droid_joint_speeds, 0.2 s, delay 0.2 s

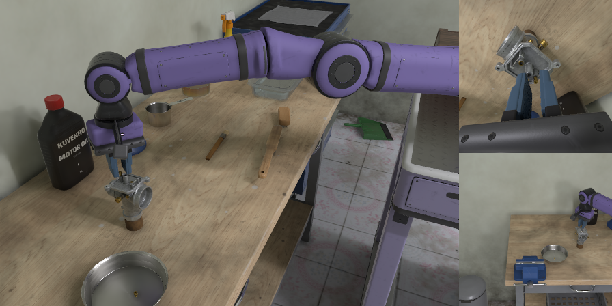R joints 58 76 6 19 -5 82 -110, 722 -813 156, 4 -4 -100, 81 -58 5, 15. Camera 1235 -332 622, -76 -35 -55, -42 91 -1

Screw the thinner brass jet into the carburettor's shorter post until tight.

[0.01, 0.06, 0.12, -0.12, -0.11, 0.08, -1.42, 0.84]
